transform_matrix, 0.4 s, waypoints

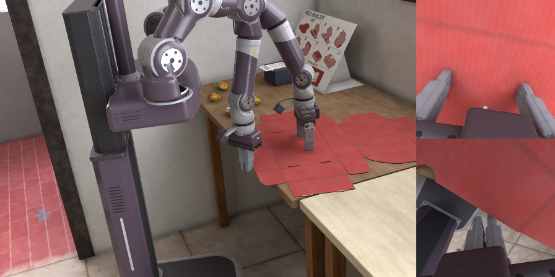R 264 -85 5, 0 0 -100, 71 -70 0, 7. L 476 20 15, 0 0 -100, -1 -100 0, 94. Base. Camera 122 -1425 754, 2 90 -43, 99 -8 -11
right matrix: 0.705 0.709 -0.004 0.264 0.709 -0.705 -0.001 -0.085 -0.003 -0.003 -1.000 0.005; gripper: 0.007
left matrix: 1.000 -0.008 0.004 0.476 -0.008 -1.000 0.000 0.020 0.004 0.000 -1.000 0.015; gripper: 0.094
base: 0.000 0.000 0.000

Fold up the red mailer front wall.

right matrix: 0.716 0.698 -0.001 0.269 0.698 -0.716 -0.004 -0.085 -0.004 0.002 -1.000 0.017; gripper: 0.009
left matrix: 1.000 -0.016 0.007 0.476 -0.016 -1.000 0.002 0.021 0.007 -0.002 -1.000 0.009
